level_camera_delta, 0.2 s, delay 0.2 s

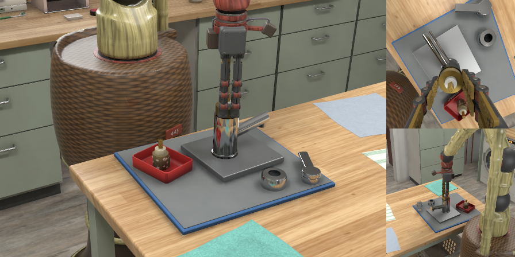R 83 523 1158, 0 100 0, 10 0 -100, 47. Camera 674, 1 45 89, 100 -2 0

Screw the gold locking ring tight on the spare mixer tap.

R502499501500525500490
